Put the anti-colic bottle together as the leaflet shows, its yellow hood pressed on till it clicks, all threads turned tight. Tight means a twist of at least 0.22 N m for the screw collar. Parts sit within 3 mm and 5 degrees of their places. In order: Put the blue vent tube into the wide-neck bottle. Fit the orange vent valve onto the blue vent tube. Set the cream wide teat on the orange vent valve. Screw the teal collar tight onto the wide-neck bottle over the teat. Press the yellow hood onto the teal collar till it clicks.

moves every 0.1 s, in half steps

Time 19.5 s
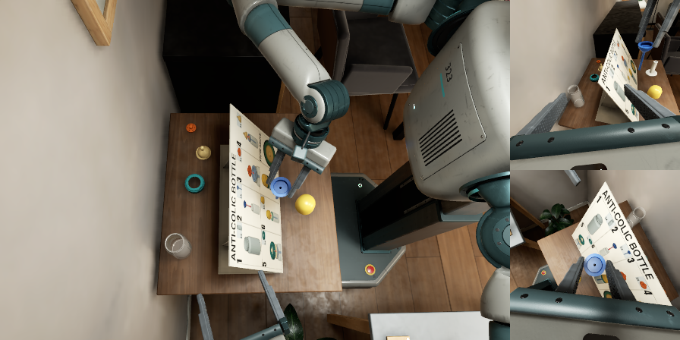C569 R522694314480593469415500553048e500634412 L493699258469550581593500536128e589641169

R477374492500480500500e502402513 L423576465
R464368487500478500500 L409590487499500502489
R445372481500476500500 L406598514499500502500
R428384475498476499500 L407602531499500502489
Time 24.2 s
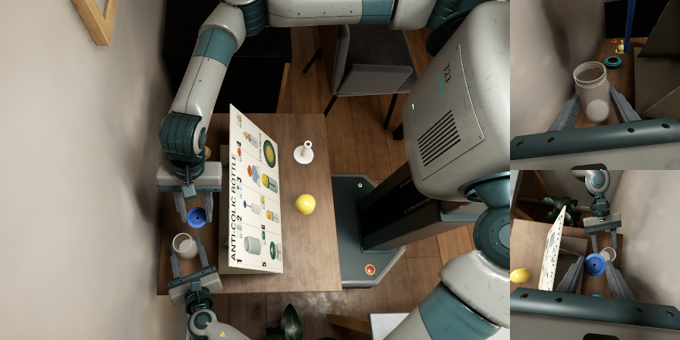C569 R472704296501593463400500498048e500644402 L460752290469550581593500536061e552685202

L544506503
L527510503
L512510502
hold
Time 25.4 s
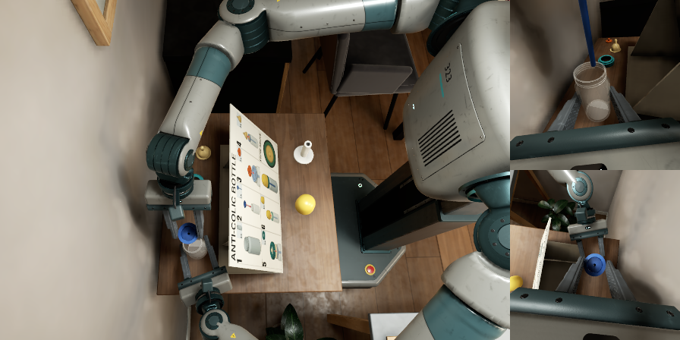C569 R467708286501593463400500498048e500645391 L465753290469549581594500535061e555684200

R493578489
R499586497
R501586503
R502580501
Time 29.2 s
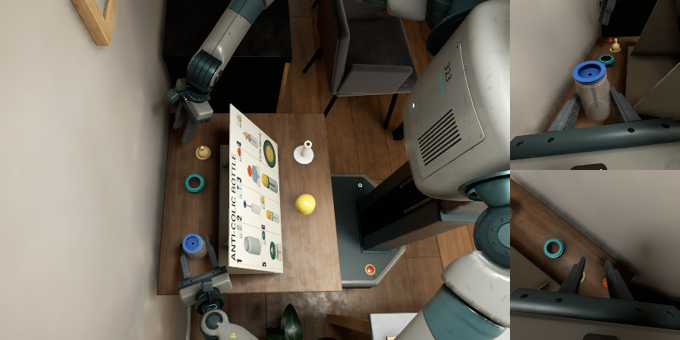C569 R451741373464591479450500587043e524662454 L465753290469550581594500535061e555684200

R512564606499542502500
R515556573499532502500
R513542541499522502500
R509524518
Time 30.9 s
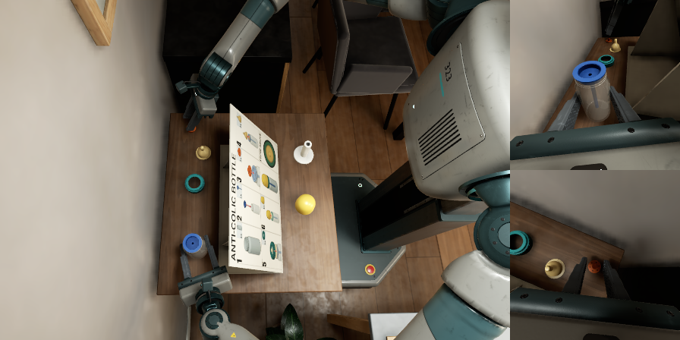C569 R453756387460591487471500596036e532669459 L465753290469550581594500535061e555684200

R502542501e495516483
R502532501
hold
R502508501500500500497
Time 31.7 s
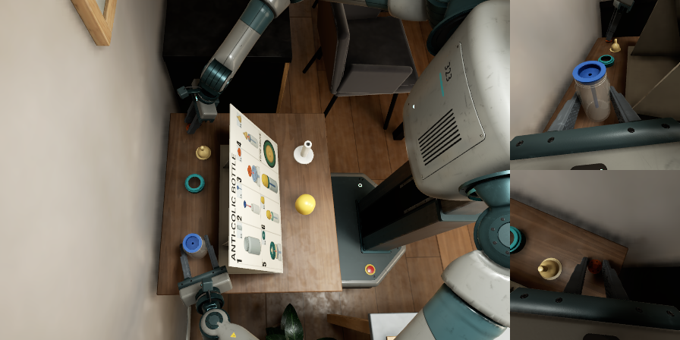C569 R452762387460591487471501596018e532672457 L465753290469550581594500535061e555684200

hold
hold
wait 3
R502478501
R499458496500498500500
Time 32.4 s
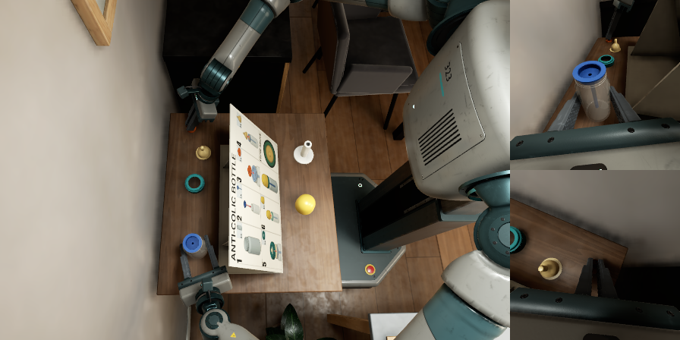C569 R452761387460591487471500596010e532672457 L465753290469550581594500535061e555684200

R492432480500486500500
R487418459500474500500
R487414430500462500500
R493422406500456500500
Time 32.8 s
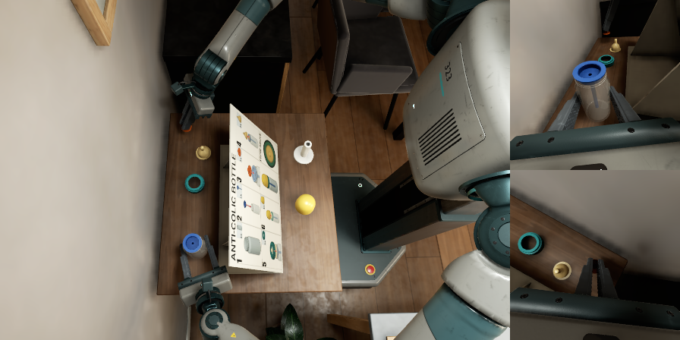C569 R450748380462591482458500591010e529666457 L465753290469550581594500535061e555684200

R499434389500452500500
R504444381500452500500e446472443
R509452378500452500500e446474436
R512456375500454500500
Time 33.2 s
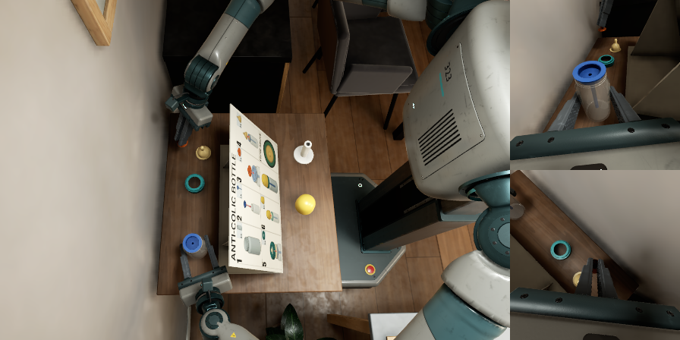C569 R451740361468591473436500576010e521661449 L465753290469550581594500535061e555684200

R515460374500454500500
R517464373500452500500
R519468373498452499500
R521470374498452499500
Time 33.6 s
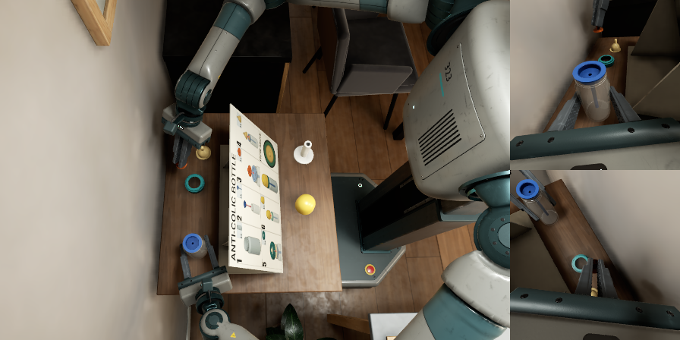C569 R453734341476591466418500557010e513659438 L465753290469550581594500535061e555684200

R523472375498454499500
R525472373500454500500
R526474373500454500500
R527474374499452502500
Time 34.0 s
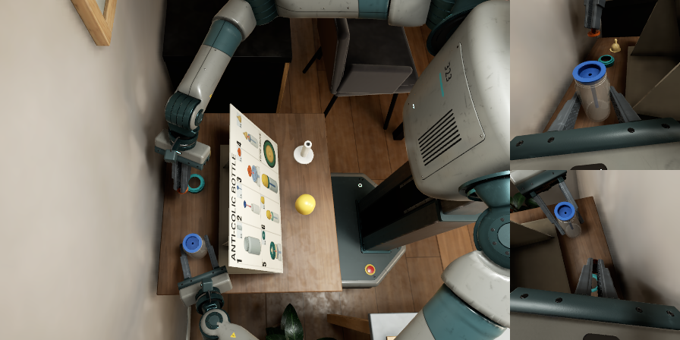C569 R456730320486591461406501534010e507658423 L465753290469550581594500535061e555684200

R531478375499452502500
R534478378499454502500
R537482388500456500500
R539484401500462500500
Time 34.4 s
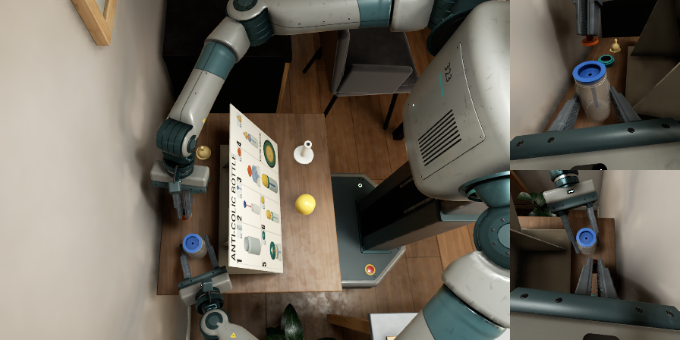C569 R461727301497591459400500509010e503657406 L465753290469550581594500535061e555684200

R536488428500470500500
R530490456497480501500
R520494479
hold
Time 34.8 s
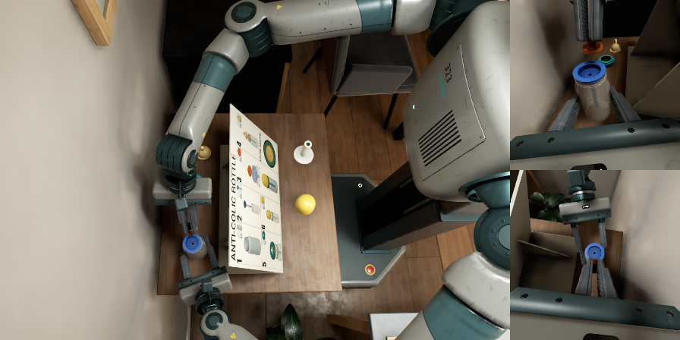C569 R466726293501591458400500498010e503656398 L465753290469550581594500535061e555684200

R504498499500498500500
hold
hold
hold
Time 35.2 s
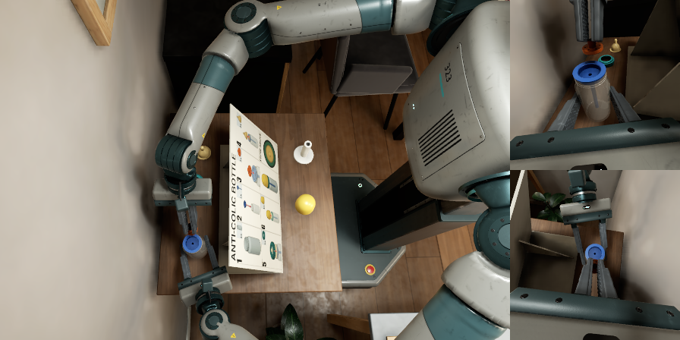C569 R466726293501591458400500497010e503656397 L465753290469550581594500535061e555684200

hold
hold
R503496503
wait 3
R504502489
R503504473
R506510458
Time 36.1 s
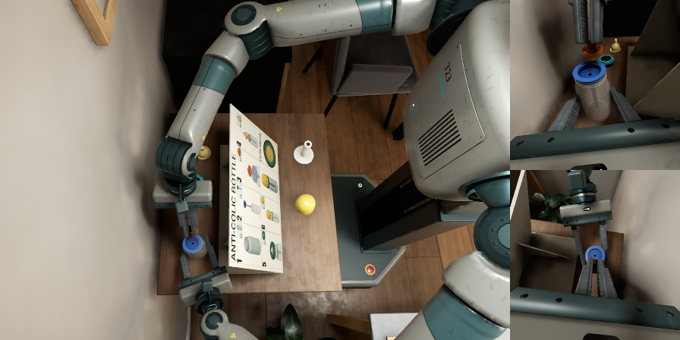C569 R466727291501591458400500497010e503657396 L465753290469550581594500535061e555684200

R507512451
R504516463
R503516480
R502516494
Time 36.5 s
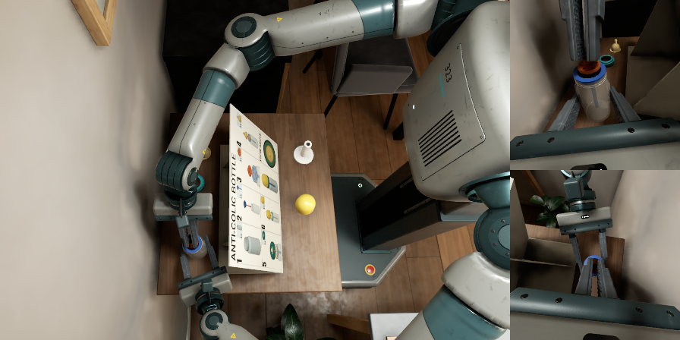C569 R466729285501591458400500497010e503658389 L465753290469550581594500535061e555684200

R502516501
R501516503
R503514503
R504510501
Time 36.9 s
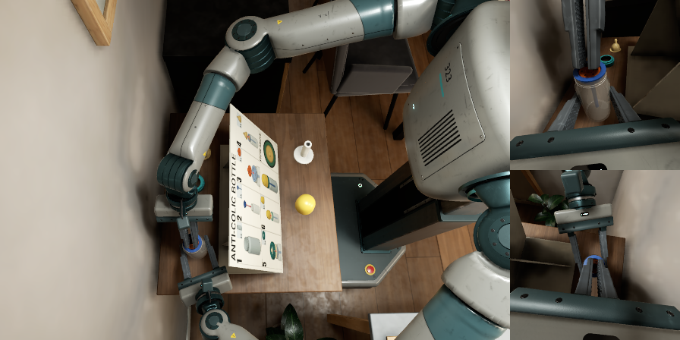C569 R466732285501591458400500497010e504659389 L465753290469550581594500535061e555684200

hold
hold
R503502503501500498520
hold
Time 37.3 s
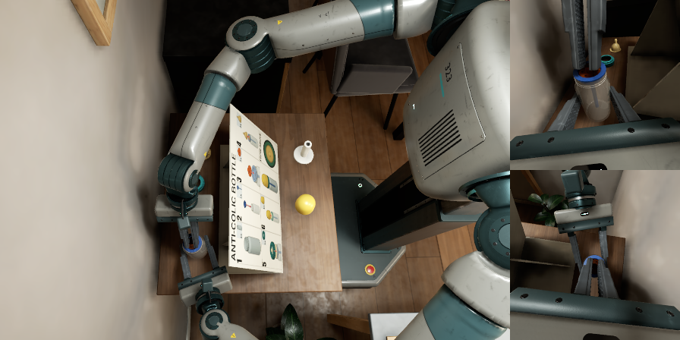C569 R466733285501591458400500497027e504660389 L465753290469550581594500535061e555684200

hold
R502498501500500500500
R502494501
R501480503
R502464511500500500504
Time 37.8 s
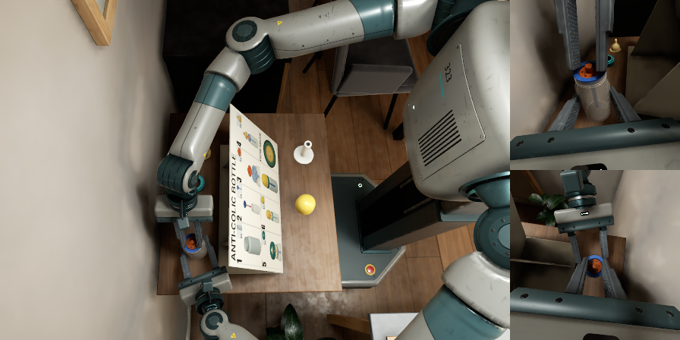C569 R466732285502591459400500497030e504660388 L465753290469550581594500535061e555684200

R500454542500502500500
R502458579500502500507e492472578
R501472611500504500500
R501486630500504500505
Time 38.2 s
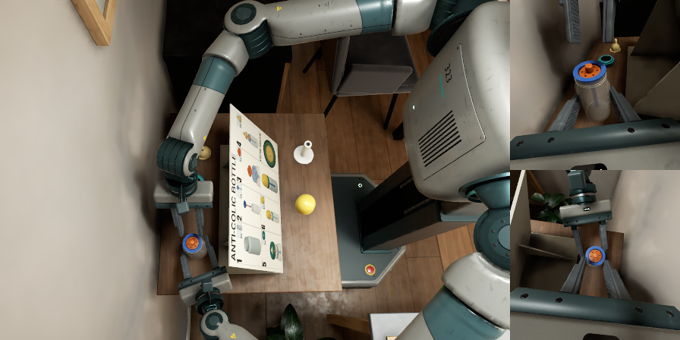C569 R466726294500591459400500498039e502655399 L465753290469550581594500535061e555684200

R503500637
R502508639500504500503
R502514639501504498500
R502518639501504498500
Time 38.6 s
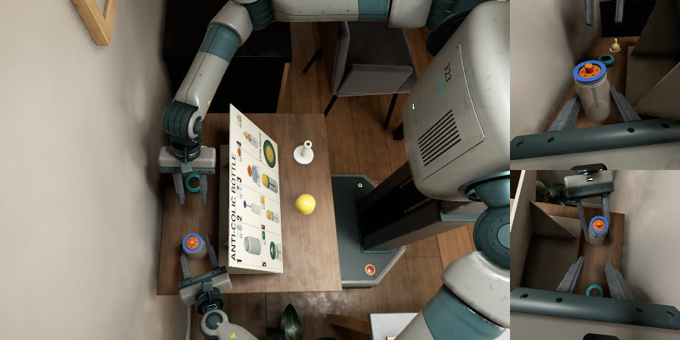C569 R466727316499591459400499501047e505655419 L465753290469550581594500535061e555684200

R500524638501504498500
R500528638
R501532636500504500500
R502538634500504500500
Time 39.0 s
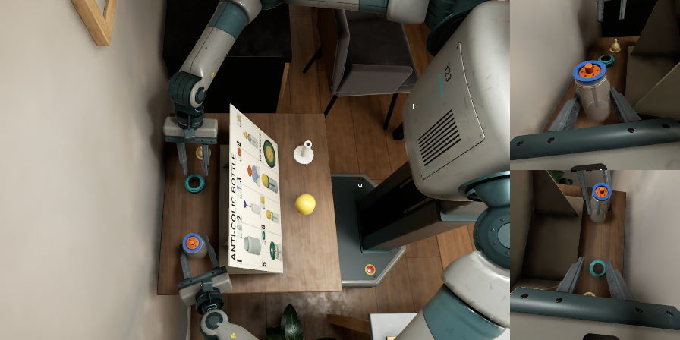C569 R466731338499591459400500503047e512657437 L465753290469550581594500535061e555684200

R502546632502504501500
R500552625503504499500
R501560606503504499500
R501560583500504500500
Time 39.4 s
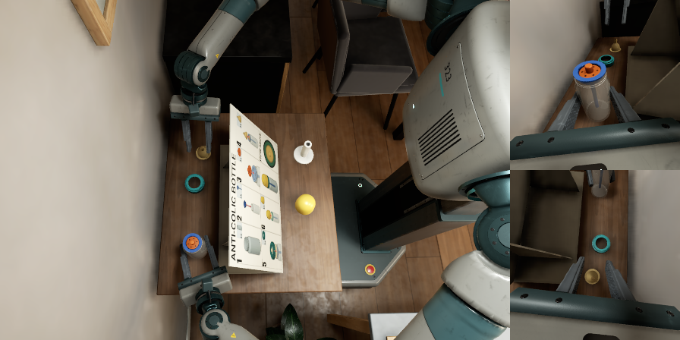C569 R466739358498591459400500505047e520659449 L465753290469550581594500535061e555684200

R502552554
R502536530500502500500
R502520513
hold
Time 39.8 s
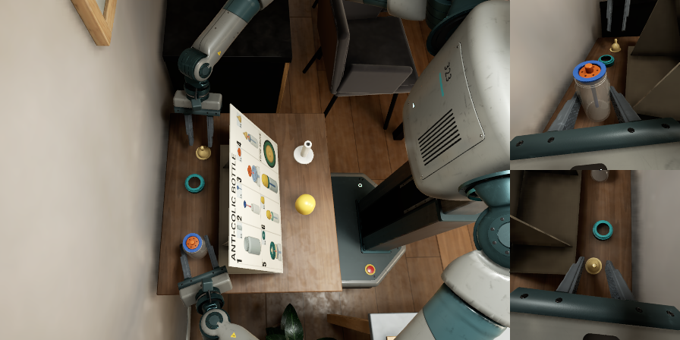C569 R466746365498591459400500506047e524663452 L465753290469550581594500535061e555684200

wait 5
R503498499
hold
hold
R503510499
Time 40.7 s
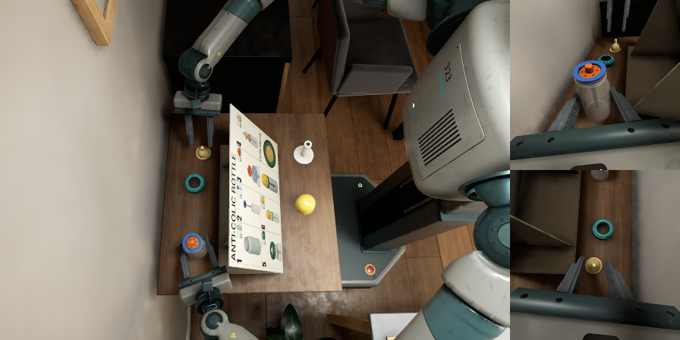C569 R466747365498591459400500507047e524663452 L465753290469550581594500535061e555684200

R503522499500500500495e496508488
R503540499e495516483
R501550498500500500493
R501548498
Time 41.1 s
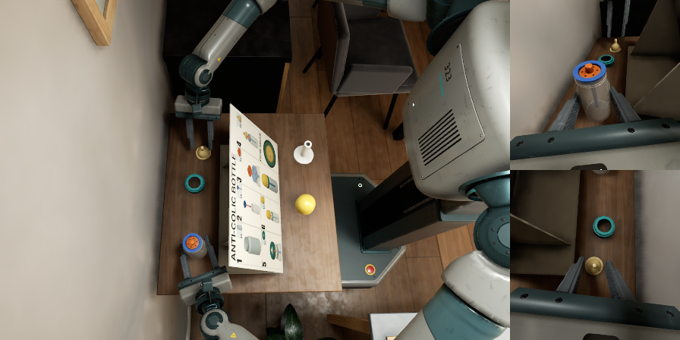C569 R466753364498591459400501506043e523665451 L465753290469550581594500535061e555684200

R502536501
R501520503
hold
R502502501
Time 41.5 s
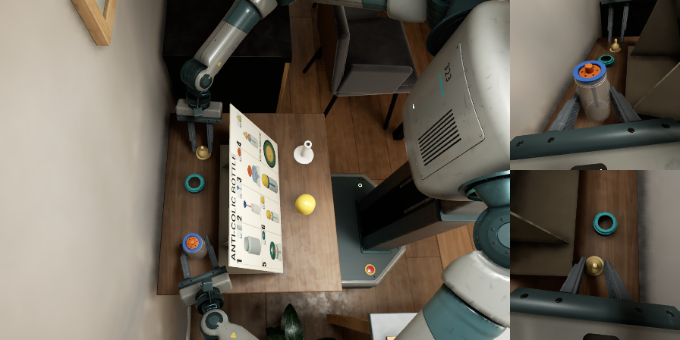C569 R466757364498591459400501506040e524667449 L465753290469550581594500535061e555685200

hold
R502498501500500500468
hold
hold
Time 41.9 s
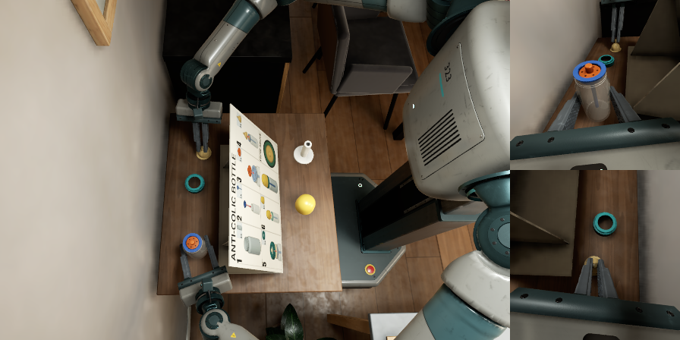C569 R466757364498591459400501506011e524667449 L465753290469550581594500535061e555685200

hold
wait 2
R502478501
R501456496
R501424479
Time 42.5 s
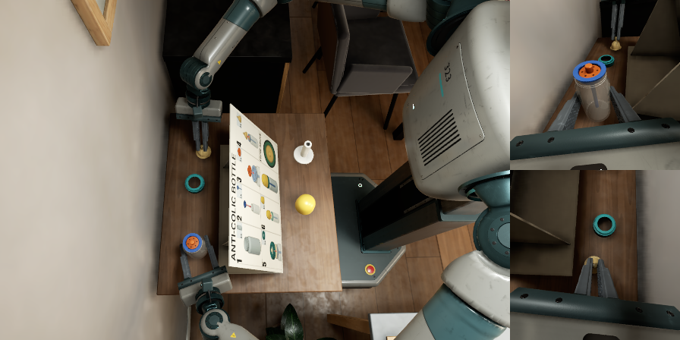C569 R466753364498591459400501507011e523666450 L465753290469550581594500535061e555684200

R502404458
R504398429
R504406404
R504420385500500500500
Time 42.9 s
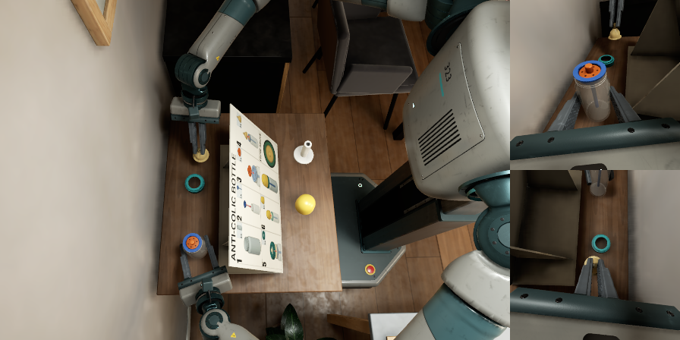C569 R466738353498591459400500507011e519660448 L465753290469550581594500535061e555685200

R504430374
R502440369
R503446365
R504452363e451480392
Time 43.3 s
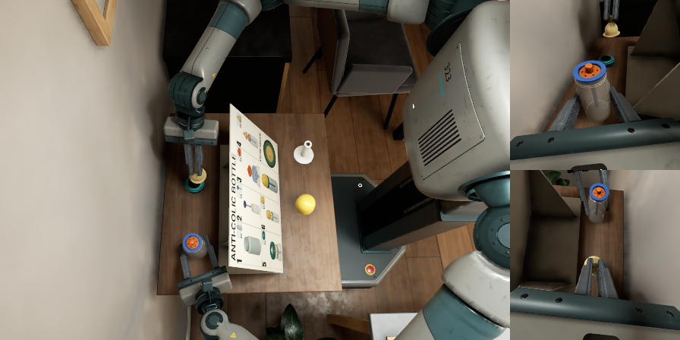C569 R466729332498591460400501507011e511657434 L465753290469550581594500535061e555685200

R504456362499500502500
R504460362
R504464363
R505468370
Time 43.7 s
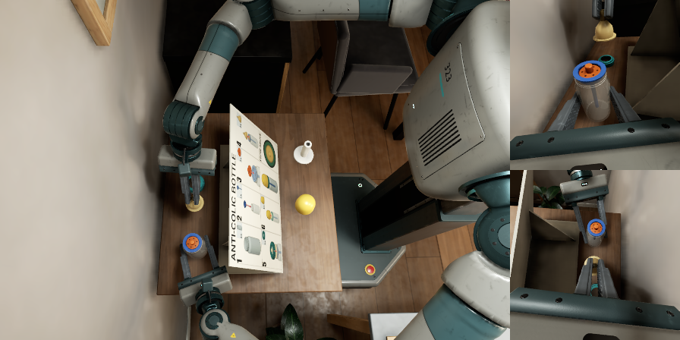C569 R466723309498591460400500506011e504653416 L465753290469550581594500535061e555684200

R503472382
R502478410
R503486437
R503492467
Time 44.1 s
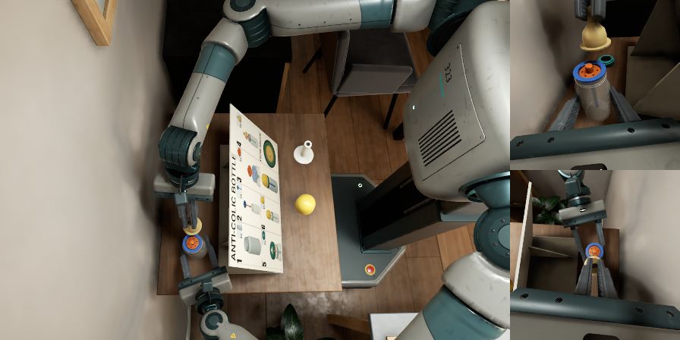C569 R466720295497591460400500507011e502652401 L465753290469549581594500535061e555684200

hold
hold
hold
hold
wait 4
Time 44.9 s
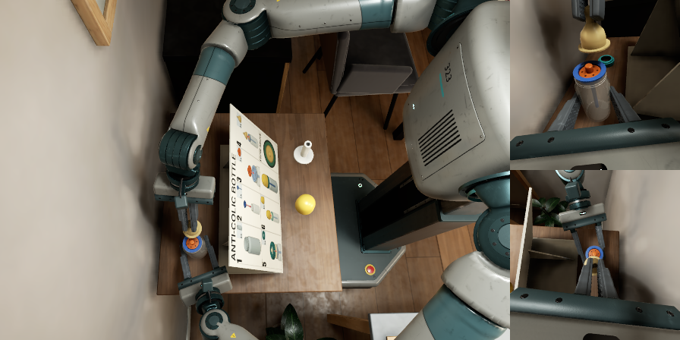C569 R466720293497591459400500507011e501652399 L465753290469550581594500535061e555684200

R503502486
R502506469
R503512456
R503516456
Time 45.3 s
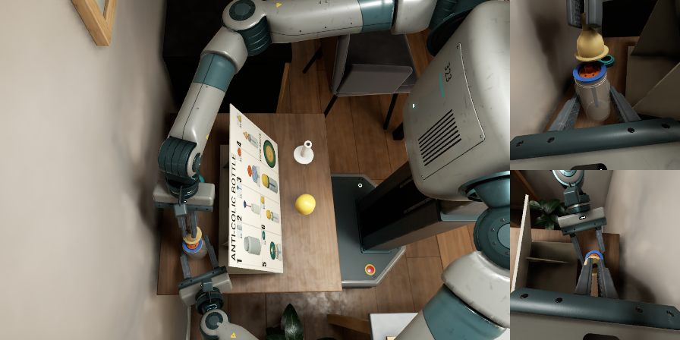C569 R466721289498591459400500506011e501652395 L465753290469550581594500535061e555684200

R502518471
R501518485
R501518498
R502516501
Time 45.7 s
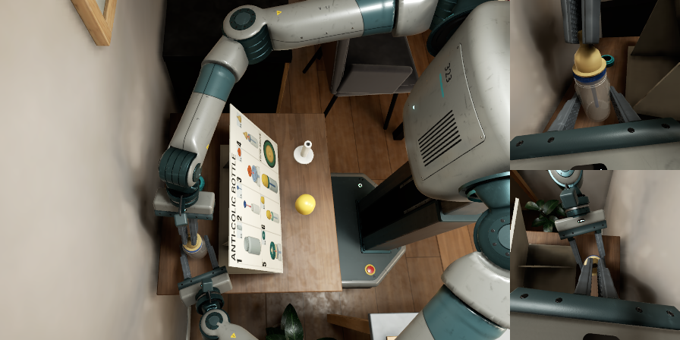C569 R466724286497591459400500507011e502654391 L465753290469550581594500535061e555684200

hold
hold
hold
R503496503
R504494501
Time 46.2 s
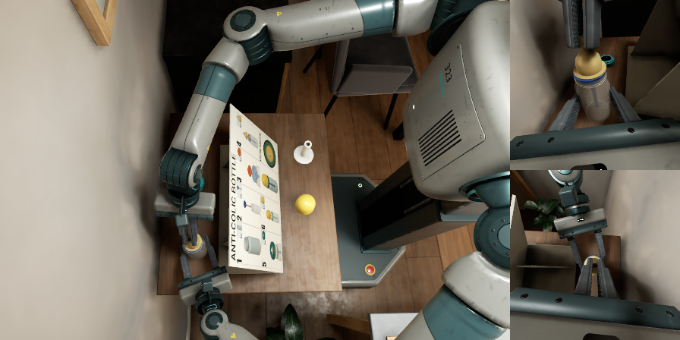C569 R466725286497591459400500507011e502655391 L465753290469550581594500535061e555684200

R502492501
R503494499
R503498499
R503504499
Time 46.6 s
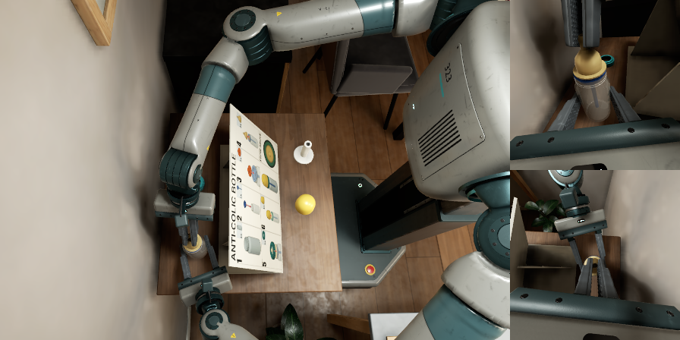C569 R466725285497591459400500507011e502655391 L465753290469550581594500535061e555684200

hold
hold
R503500503
hold
hold
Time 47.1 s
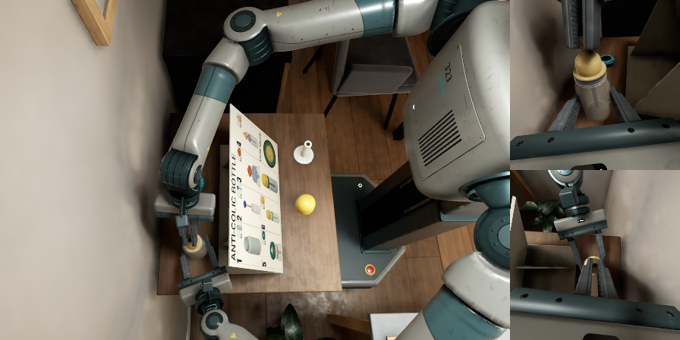C569 R466725285497591459400500507011e502655391 L465753290469550581594500535061e555684200

R503500503500500500523
hold
hold
hold
R502494501
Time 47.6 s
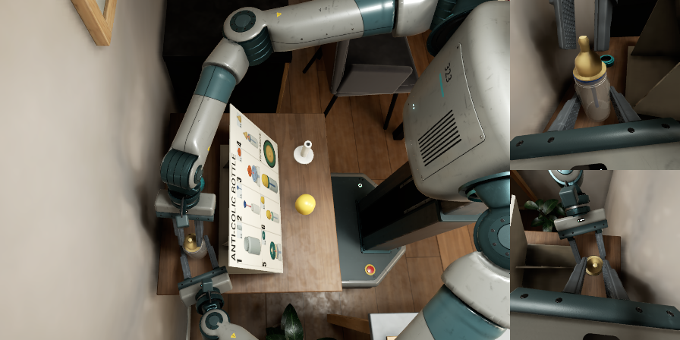C569 R466726285497591459400500507034e502655391 L465753290469550581594500535061e555684200

R502478501
R502462507502498501514
R499454532506488500500
R498460565513476500517
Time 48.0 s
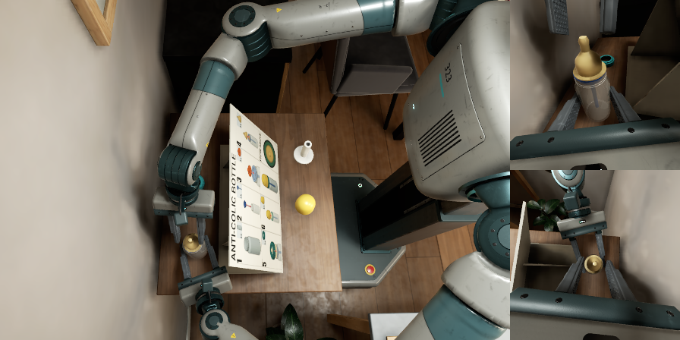C569 R466721287498592461400499504061e501652391 L465753290469550581594500535061e555684200

R495484594517466500500
R492510612521460501515
R492534618521458501500
R492548618522458504508
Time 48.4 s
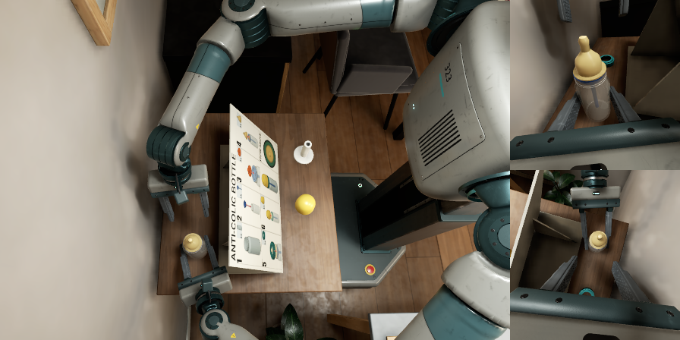C569 R465722304505596471402499482086e501649398 L465753290469550581594500535061e555684200

R494556614522458504500
R492562612521456505500
R490568607521456507500
R489574604520458509500
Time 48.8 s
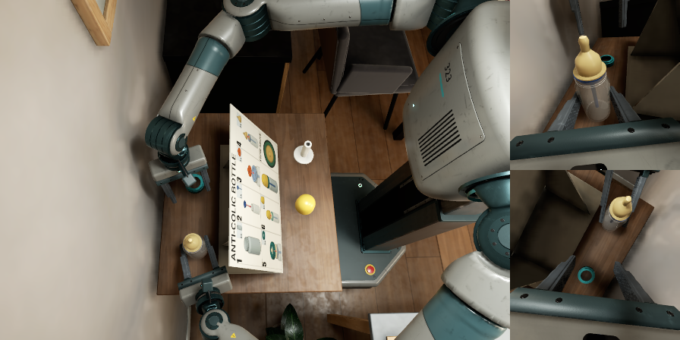C569 R463733322507598484409500459086e502651404 L465753290469550581594500535061e555684200

R490582596519458511500
R490588588519458511500
R493590569519460511500
R495586551518464510500
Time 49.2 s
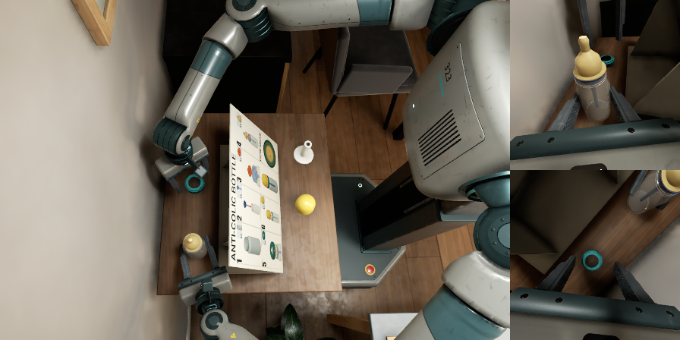C569 R461747335503600496421500439086e503655407 L465753290469550581594500535061e555684200

R497566533512474508500
R498546518506482506500
hold
R501510504501496503500
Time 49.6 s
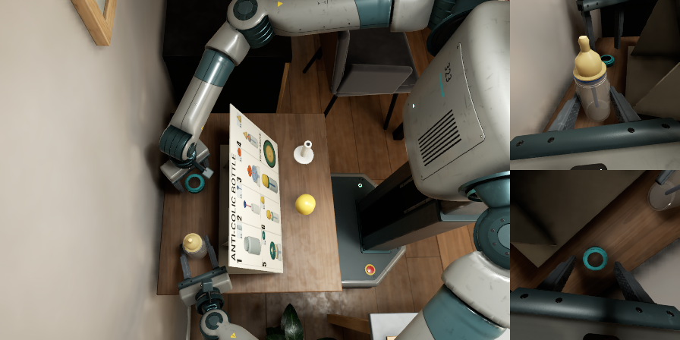C569 R461755338501600500427500431086e504658406 L465753290469550581594500535061e555684200

hold
hold
hold
R502510501
R502522501500500500495
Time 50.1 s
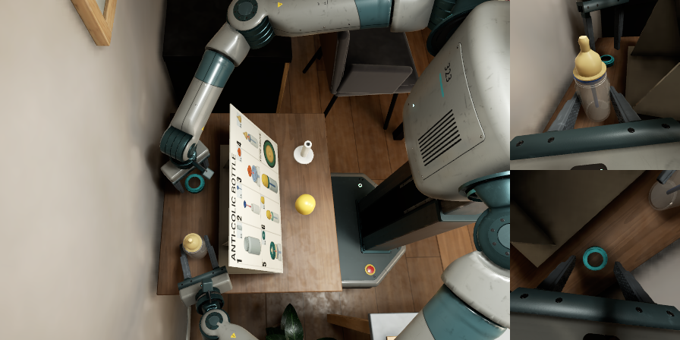C569 R461756338500600500427500431082e504659406 L465753290469550581594500535061e555684200

R502540501
R502548501500500500497
R504546501
R504536499
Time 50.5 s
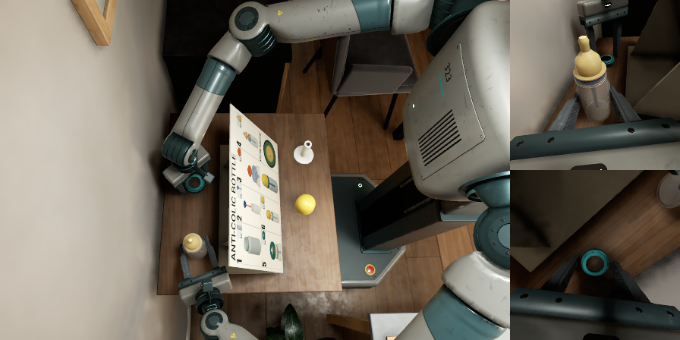C569 R461763338500600500427501431078e505663403 L465753290469550581594500535061e555684200

R502520501499500502500
hold
hold
hold
hold
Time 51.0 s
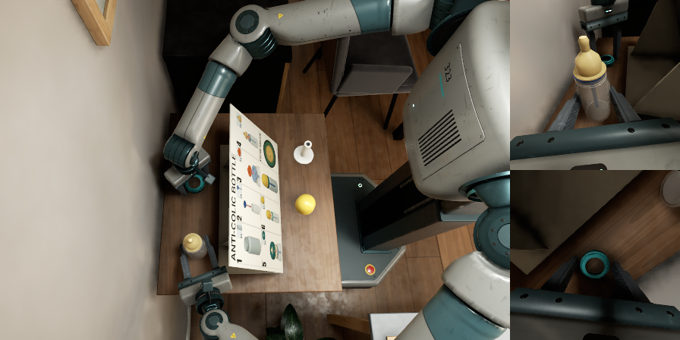C569 R461765338500600500427500431078e506664402 L465753290469550581594500535061e555684200

R503498503500500500479
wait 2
R502498501
hold
R502498501500500500496
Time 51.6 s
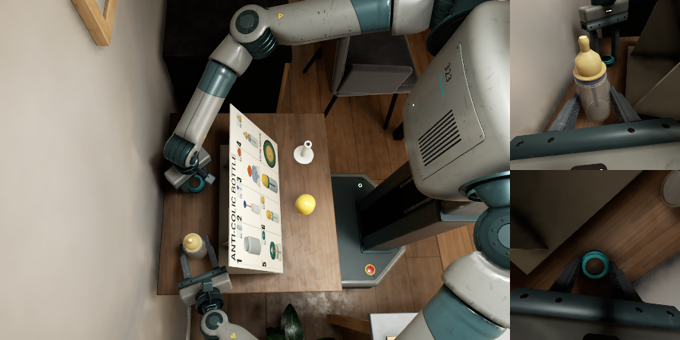C569 R461765338500600500427500431061e506664402 L465753290469550581594500535061e555684200

hold
hold
R501480503
R502458501500498500500
R501432496500486500500
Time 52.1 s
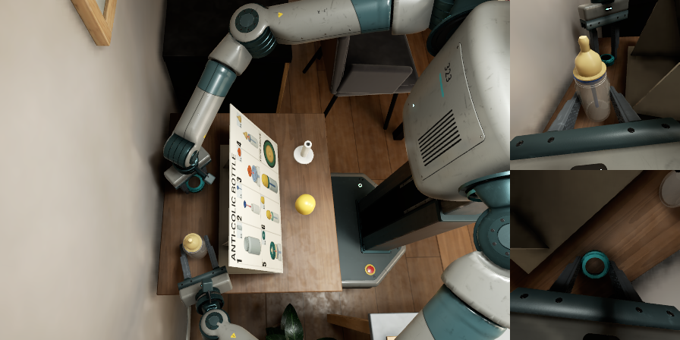C569 R461763338500600500427500431061e505663403 L465753290469550581594500535061e555684200

R502414488500472500500
R502406477500462500500
R501404466500456500500
R503408455500454500500
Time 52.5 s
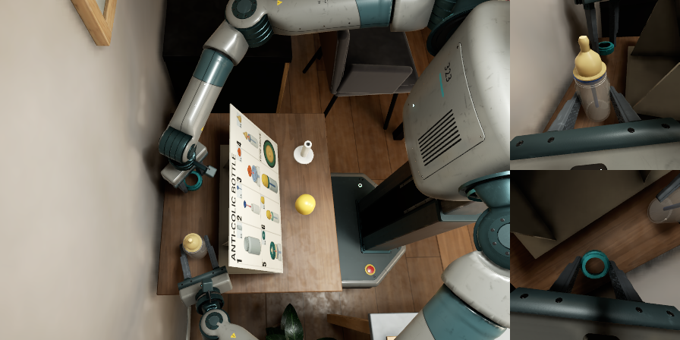C569 R461749335499600500441500420061e503655404 L465753290469550581594500535061e555684200

R503412444500454500500
R504418436501454498500
R501424430500454500500
R501430426500454500500
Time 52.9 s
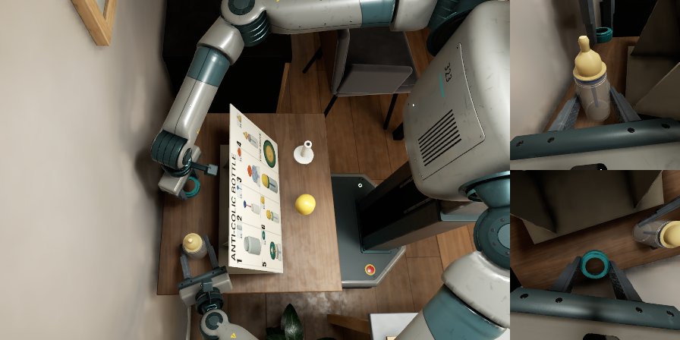C569 R461736325500600500463500407061e500647397 L465753290469550581594500535061e555684200

R500434422500454500500
R501436418500454500500
R500438415500452500500
R503444414500454500500
